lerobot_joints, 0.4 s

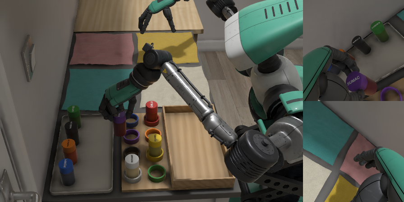R joints 148 77 -75 120 -87 98 -137, 497 -283 162, 0 0 -100, 100 0 0, 96, tips 15 -12 123, 21 106 124, 4 106 125, -13 107 122, -28 104 102. L joints 142 46 -86 97 81 -86 51, 643 162 133, 0 0 -100, -100 0 0, 31, tips 15 -24 124, 24 -70 125, 6 -70 125, -10 -42 56, -22 -42 51. Torso joints 35. Base. Camera 617 1008 863, -6 -78 -63, -100 7 1
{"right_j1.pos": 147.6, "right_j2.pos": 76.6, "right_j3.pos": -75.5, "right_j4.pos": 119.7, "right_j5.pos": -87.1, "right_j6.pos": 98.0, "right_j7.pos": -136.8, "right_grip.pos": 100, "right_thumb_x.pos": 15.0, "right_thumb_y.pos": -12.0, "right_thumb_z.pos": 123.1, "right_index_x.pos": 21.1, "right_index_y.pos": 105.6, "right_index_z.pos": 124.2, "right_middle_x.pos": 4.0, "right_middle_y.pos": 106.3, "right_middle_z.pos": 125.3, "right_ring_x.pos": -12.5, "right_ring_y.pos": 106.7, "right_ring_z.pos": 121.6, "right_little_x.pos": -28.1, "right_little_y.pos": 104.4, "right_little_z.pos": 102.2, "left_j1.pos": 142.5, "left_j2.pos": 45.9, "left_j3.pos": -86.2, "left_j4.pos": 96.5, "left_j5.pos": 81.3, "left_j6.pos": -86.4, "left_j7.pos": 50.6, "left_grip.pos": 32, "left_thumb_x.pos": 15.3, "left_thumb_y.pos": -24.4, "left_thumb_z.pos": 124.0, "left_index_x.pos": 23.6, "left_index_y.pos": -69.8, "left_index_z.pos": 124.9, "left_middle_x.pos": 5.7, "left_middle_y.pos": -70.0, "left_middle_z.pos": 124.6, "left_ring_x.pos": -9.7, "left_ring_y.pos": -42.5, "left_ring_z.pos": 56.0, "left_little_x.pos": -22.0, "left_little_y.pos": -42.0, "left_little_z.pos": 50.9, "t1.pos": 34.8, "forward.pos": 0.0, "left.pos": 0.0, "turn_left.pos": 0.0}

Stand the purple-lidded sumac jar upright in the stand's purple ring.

{"right_j1.pos": 147.7, "right_j2.pos": 76.6, "right_j3.pos": -75.4, "right_j4.pos": 119.7, "right_j5.pos": -87.1, "right_j6.pos": 98.0, "right_j7.pos": -136.8, "right_grip.pos": 100, "right_thumb_x.pos": 14.9, "right_thumb_y.pos": -12.0, "right_thumb_z.pos": 123.1, "right_index_x.pos": 21.1, "right_index_y.pos": 105.6, "right_index_z.pos": 124.3, "right_middle_x.pos": 3.9, "right_middle_y.pos": 106.3, "right_middle_z.pos": 125.3, "right_ring_x.pos": -12.6, "right_ring_y.pos": 106.7, "right_ring_z.pos": 121.6, "right_little_x.pos": -28.1, "right_little_y.pos": 104.3, "right_little_z.pos": 102.2, "left_j1.pos": 142.1, "left_j2.pos": 46.9, "left_j3.pos": -86.0, "left_j4.pos": 104.8, "left_j5.pos": 81.0, "left_j6.pos": -87.5, "left_j7.pos": 57.8, "left_grip.pos": 16, "left_thumb_x.pos": 17.1, "left_thumb_y.pos": -43.2, "left_thumb_z.pos": 119.1, "left_index_x.pos": 22.5, "left_index_y.pos": -60.8, "left_index_z.pos": 122.9, "left_middle_x.pos": 5.7, "left_middle_y.pos": -61.0, "left_middle_z.pos": 121.7, "left_ring_x.pos": -9.8, "left_ring_y.pos": -42.7, "left_ring_z.pos": 55.8, "left_little_x.pos": -21.5, "left_little_y.pos": -41.3, "left_little_z.pos": 51.1, "t1.pos": 34.3, "forward.pos": -0.1, "left.pos": 0.0, "turn_left.pos": 0.0}
